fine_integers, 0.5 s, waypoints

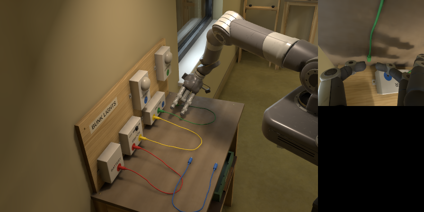R 790 -63 38, 39 44 -81, -64 76 10, 23, tips 0 -25 158, 30 123 159, 0 22 160, -30 125 157. Camera -273 885 976, 66 -50 -56, -64 -76 -7
78987,-6341,3759,-8404,24291,4059,2341,0,-2484,15797,3034,12276,15879,0,2187,15988,-3034,12461,15695

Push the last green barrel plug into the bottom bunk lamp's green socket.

79810,-5873,2535,-8377,24220,4057,2340,0,-2481,15849,3034,12526,15704,0,2174,15996,-3034,12473,15648
